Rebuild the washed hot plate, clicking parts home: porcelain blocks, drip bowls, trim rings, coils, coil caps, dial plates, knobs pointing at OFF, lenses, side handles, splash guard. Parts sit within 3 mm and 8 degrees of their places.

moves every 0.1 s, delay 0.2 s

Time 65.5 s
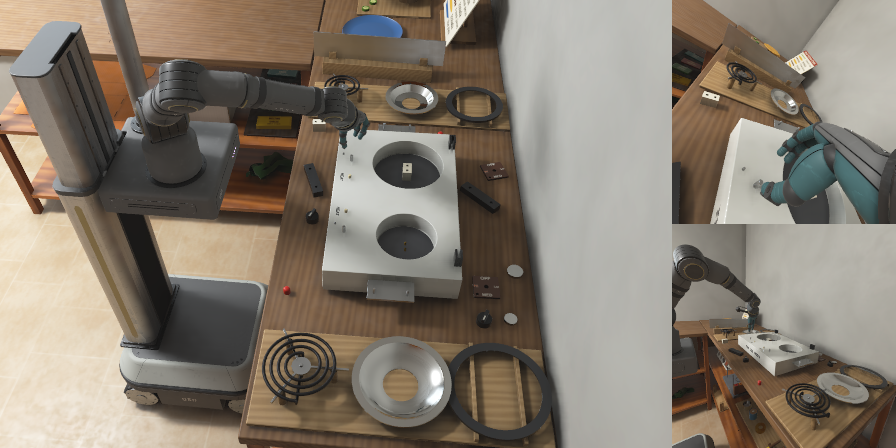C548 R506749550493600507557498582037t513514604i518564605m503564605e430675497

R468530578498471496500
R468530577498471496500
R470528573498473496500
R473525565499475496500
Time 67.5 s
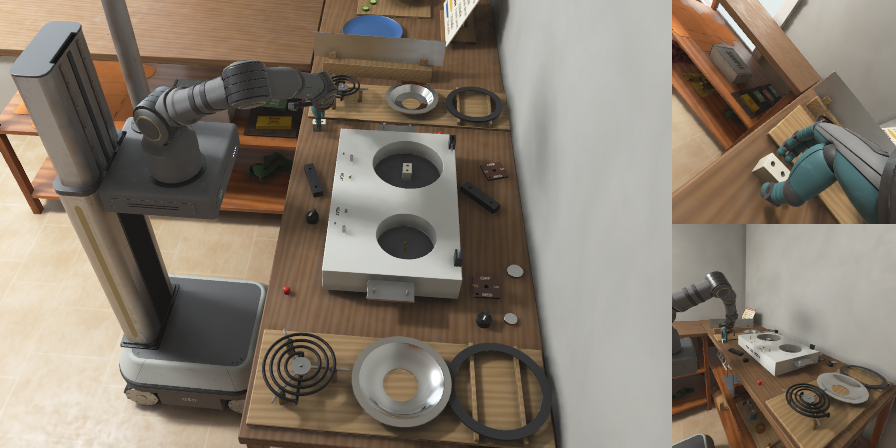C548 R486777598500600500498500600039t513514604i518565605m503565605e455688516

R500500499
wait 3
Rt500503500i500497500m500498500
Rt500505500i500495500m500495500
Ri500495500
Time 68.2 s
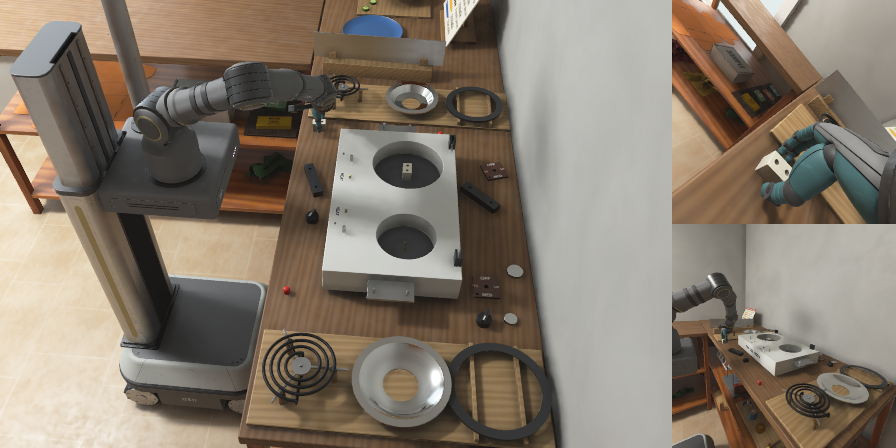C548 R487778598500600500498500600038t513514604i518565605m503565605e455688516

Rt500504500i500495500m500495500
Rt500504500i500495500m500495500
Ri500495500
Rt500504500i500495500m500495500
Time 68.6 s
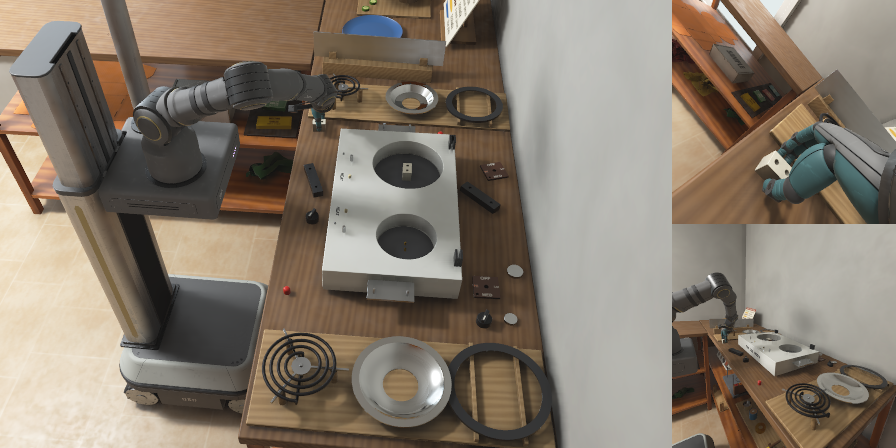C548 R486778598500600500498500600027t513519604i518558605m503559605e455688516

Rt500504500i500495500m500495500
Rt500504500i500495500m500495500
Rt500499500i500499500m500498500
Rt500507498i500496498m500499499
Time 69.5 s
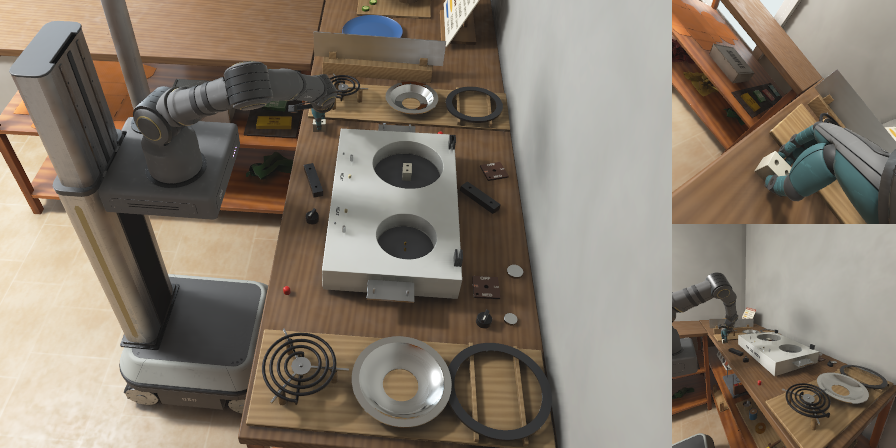C548 R487778598500600500498500600017t513524604i517553605m503554605e455688516

R502467496m501493497
R506454487
R512445475
R518445460501504500500
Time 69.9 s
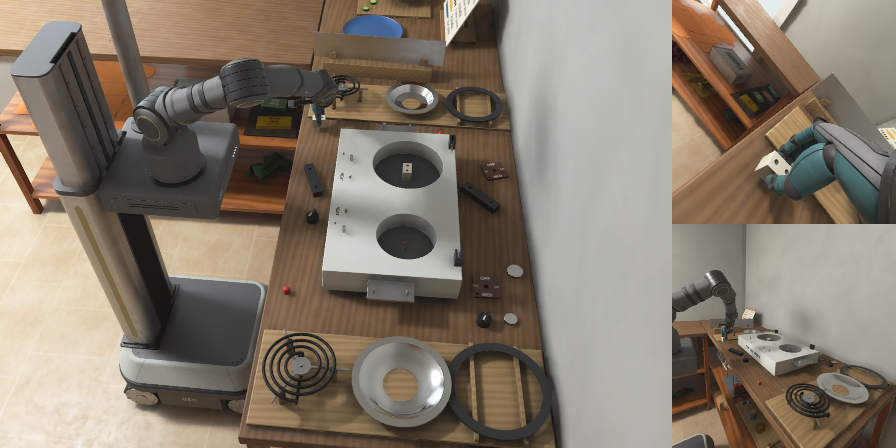C548 R487771598500600500498500600017t513524604i518553605m504554605e451684514

R524450447501510500500
R529461436500522501500
R532470430500533501500
R536478427500539501500
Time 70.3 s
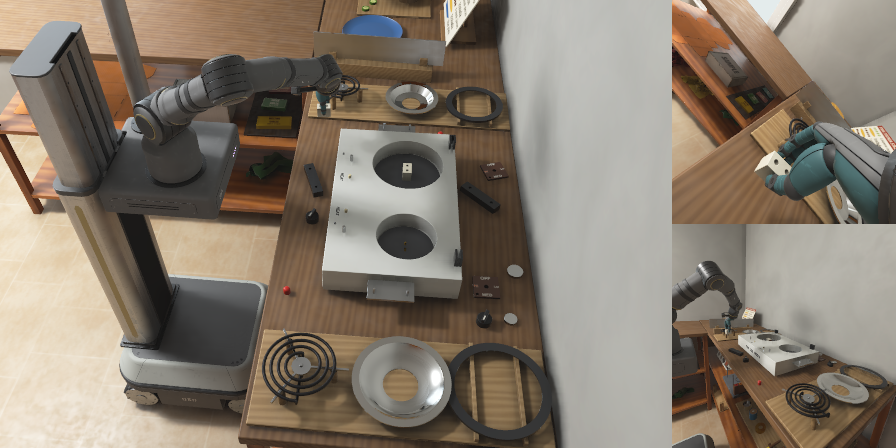C548 R493755586501600501504499600017t513524604i518553605m504554605e442678506

R538484426500540500500
R537490423500539500500
R534494421500537500500
R533497420500535500500
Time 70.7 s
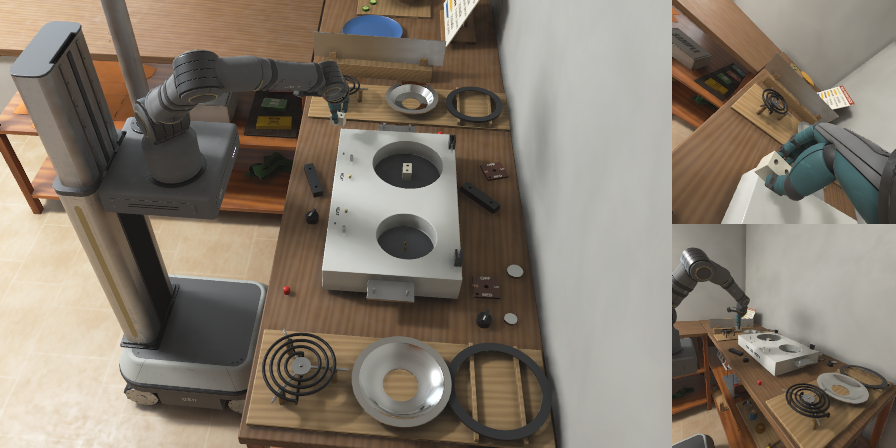C548 R503748563500600501543499590017t513524604i518553605m504554605e431672502

R533498420499534500500
R534499420499533500500
R535499420499533500500
R536500421500533500500
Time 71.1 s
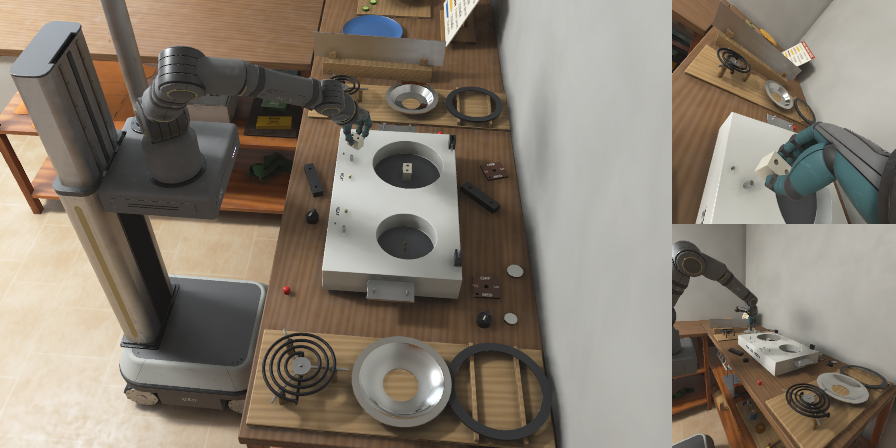C548 R514747539500600501573500568017t513524604i518553605m504554605e427670501

R536500421500533500500
R536503421500534500500
R536505422499535500500
R535512424499537500500t503518494
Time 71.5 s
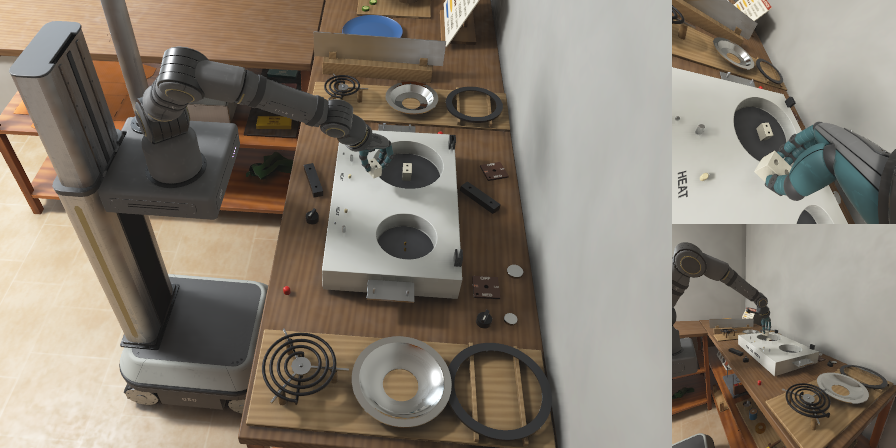C548 R525747514500600501592500538017t513524604i518553605m504554605e430672500

R533520428499536500500
R528531440499526499500
R523538453499515499500
R515539470
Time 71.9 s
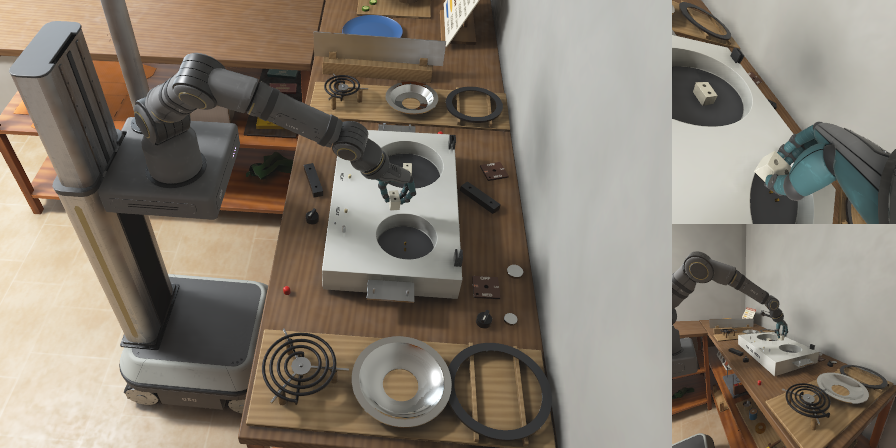C548 R535751491499600502600501501017t513524604i518553605m504553605e438678501

R508533484
R503522494
R501511498499500500500
hold
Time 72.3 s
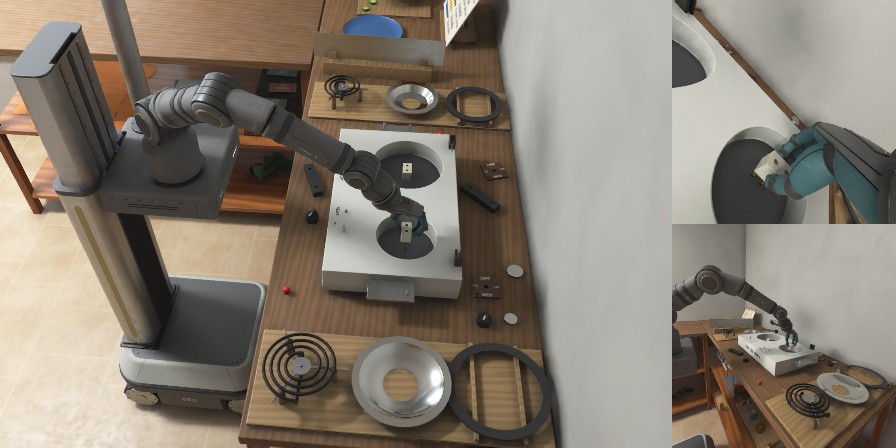C548 R540762481500600501600500492017t514524604i518553605m504553605e444686498

hold
hold
hold
R500501500
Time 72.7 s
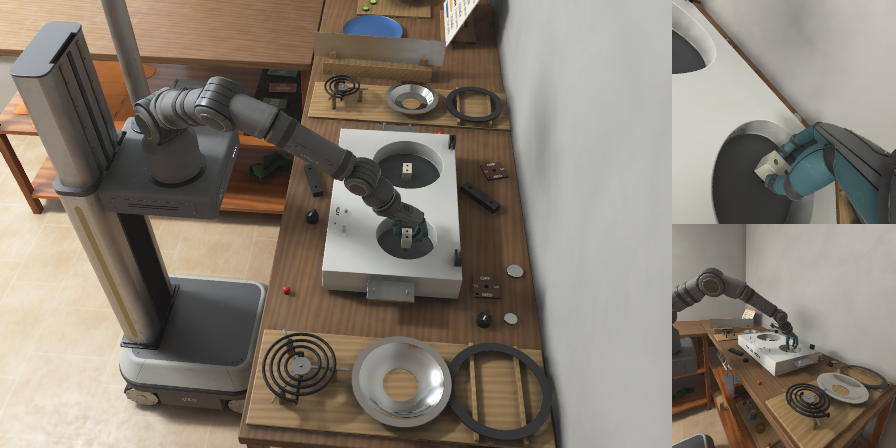C548 R540764480500600500600500492017t514524604i518553605m504553605e444686498

R500503500501499500500
R499506501
R499507501502498499500
R499507501
R500506500501499500500
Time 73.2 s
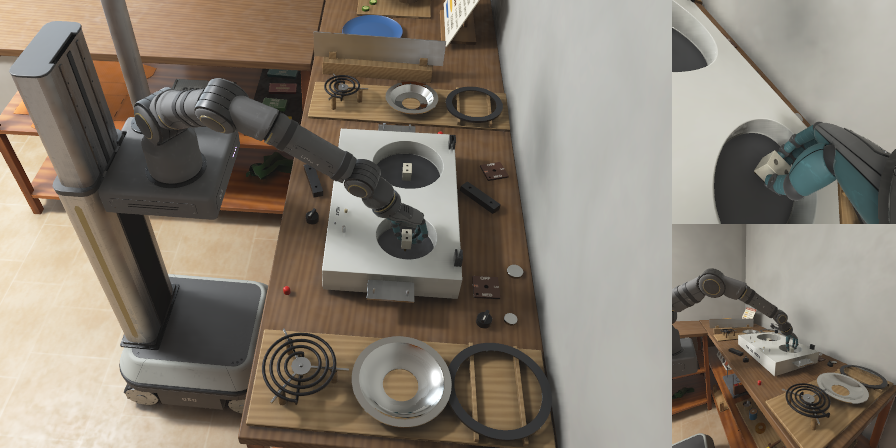C548 R540765481500600501600500493017t514524604i518553605m504553605e444687498

R500506500
R500506500
R500506500
R500505500
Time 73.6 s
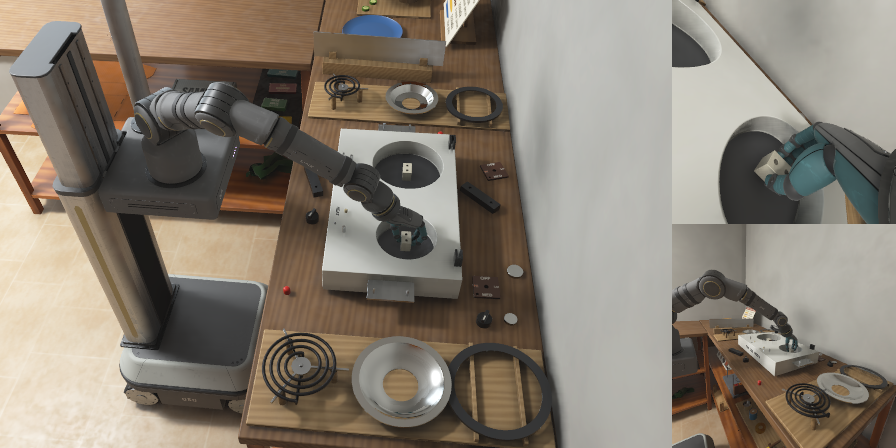C548 R540767481500600502600500494017t514524604i518553605m504553605e444689496

hold
hold
hold
Rm500494498
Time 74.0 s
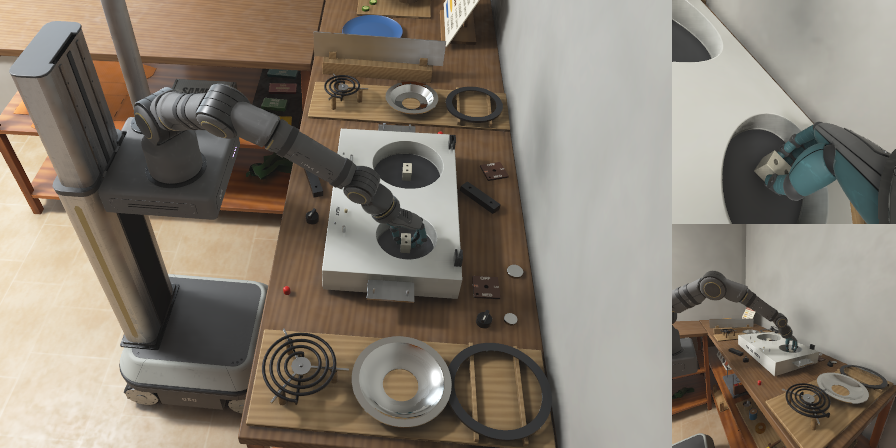C548 R540769481500600502600500494017t514524604i518553605m504553605e445689496

Rt503522492i498485494m500493498
Rt504534484i498477489m500489496
Rt506541477i498471485m500486494
R500502499t506541476m500486493
R500505500t506541475i498470484m500485493
R500507500
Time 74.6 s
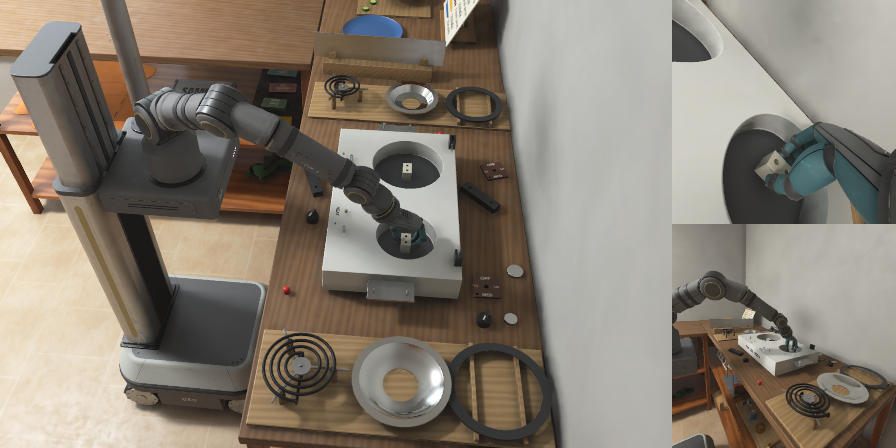C548 R540769481500600502600500494016t514524604i518552605m504553605e445689496

R500509500
R500511500
R500514500
R500516500
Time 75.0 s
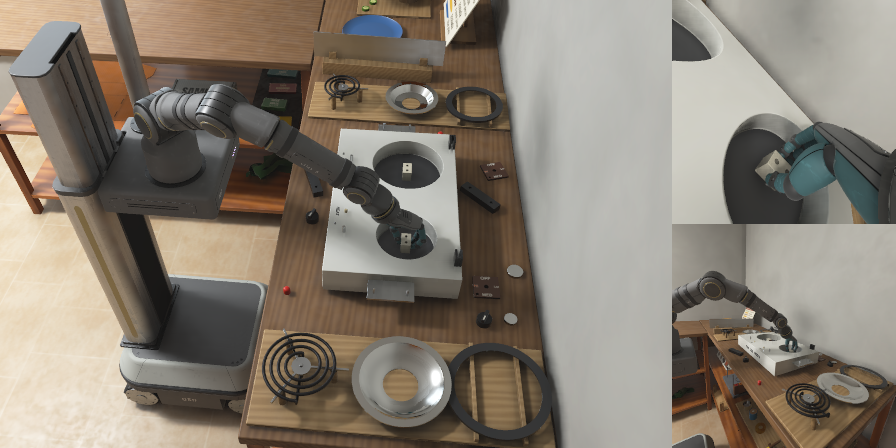C548 R540769481501600502600499494015t514525604i518552605m502552605e445690496

R500517500
R500519500500500501500
R500521500
R500523500
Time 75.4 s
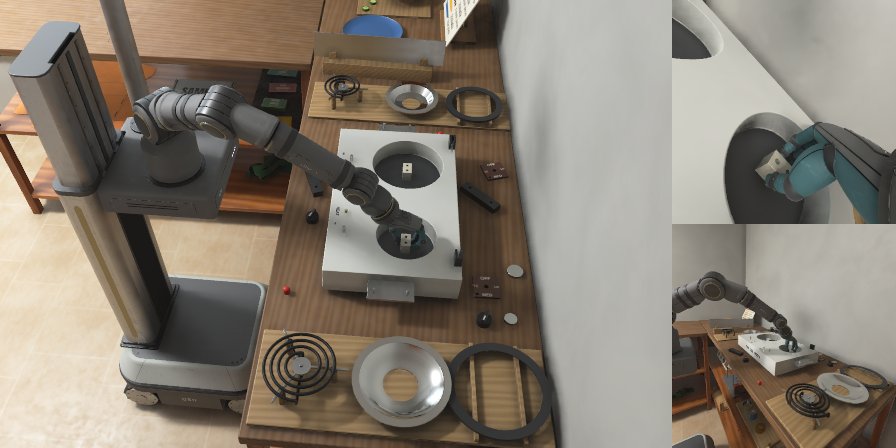C548 R540769481502600502600498494015t514524604i518552605m502552604e445690496

R502501499500500500500
R502501499
hold
hold
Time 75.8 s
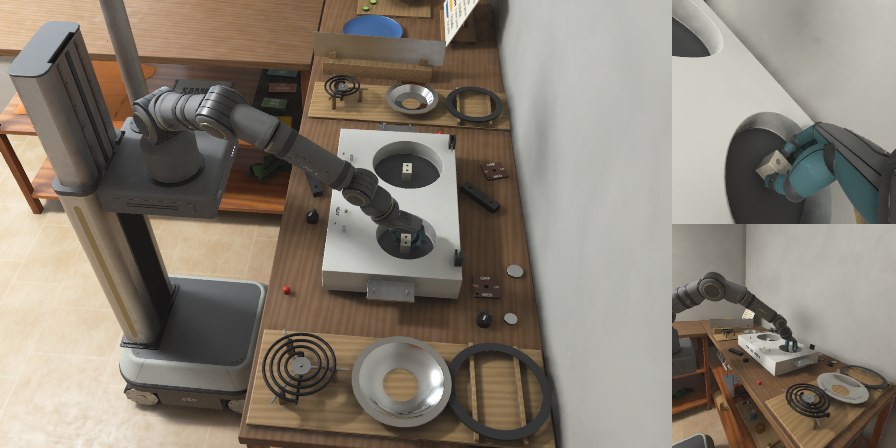C548 R540770481502600502600498494015t514523604i518551605m502551604e445690496

Rt505543475i498473485
hold
R501500500
hold
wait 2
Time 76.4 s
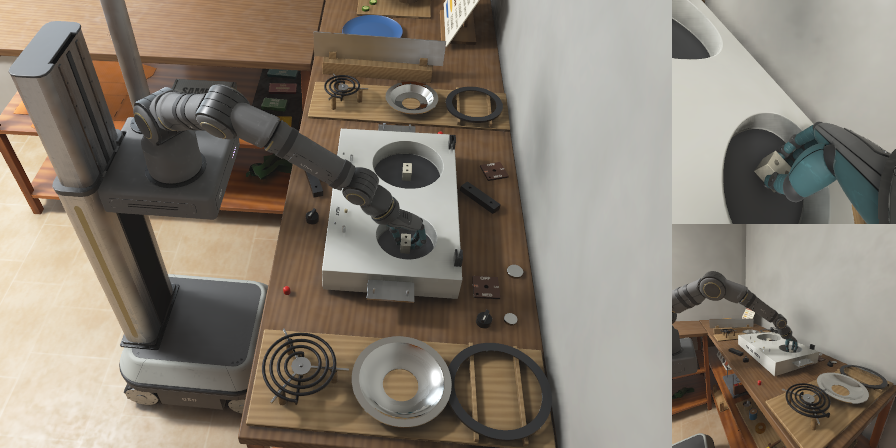C548 R540769481502600502600498494015t514523604i518550605m502551604e445690496

R500500500
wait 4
Rt502527490i499484493m501493497
Rt500503500i500498500m500499500
Rt500499500i500501500m500501500
Rt500499500i499502500m500502500
Rt500499499i500502499m500502499
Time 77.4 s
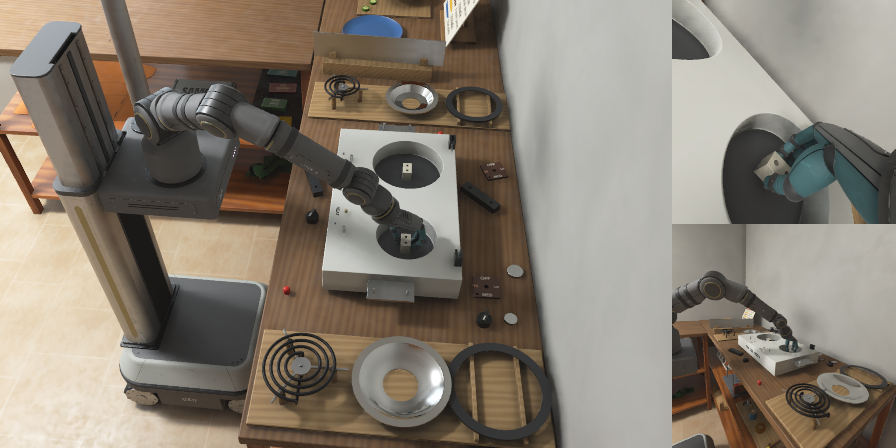C548 R541769481502600502600498493018t514521605i519551605m502551604e445689496

Rt500499499i500502500m500503500
Rt500494499i500508500m500508500
Rt499493500i500511500m500510501
Rt499495500m501508501
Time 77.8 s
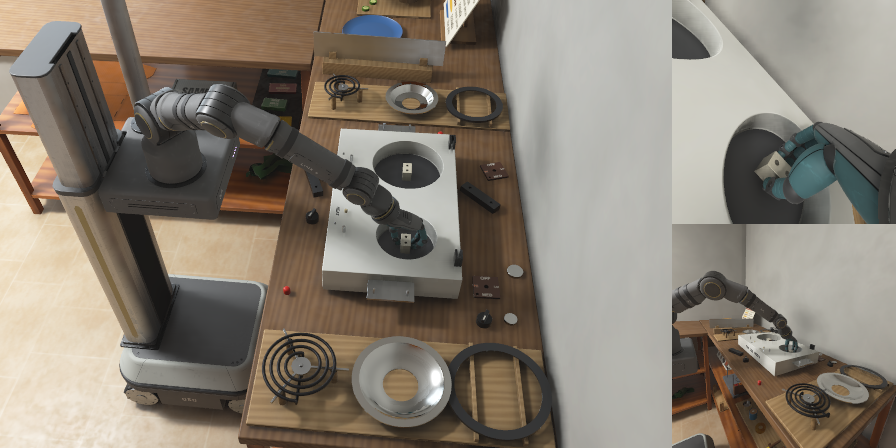C548 R540769481502600502600498494024t514519604i518555605m502555604e445689496

Rt499498501m501505501
hold
Rt500501500
R501495500t500501500
R501486499i499500501
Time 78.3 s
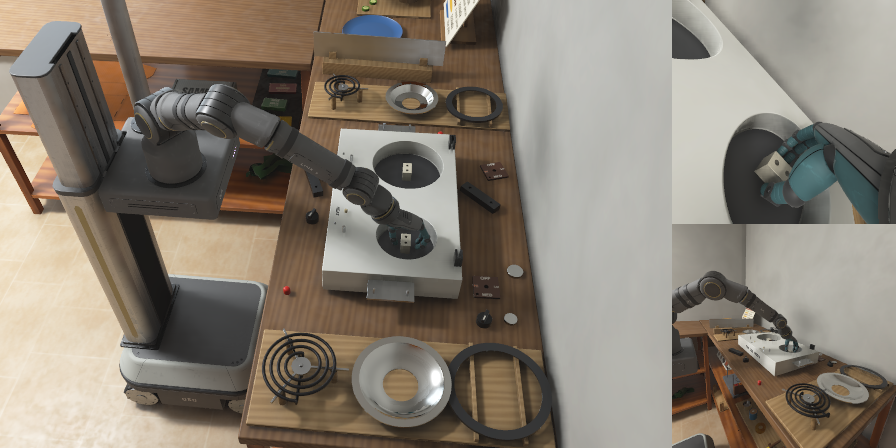C548 R540769481502600502600498494038t513514605i518564605m503564605e445689496

R500474495500502500500
R498462485500505499500
R494459470499513497500i500499500
R489469451498526495500
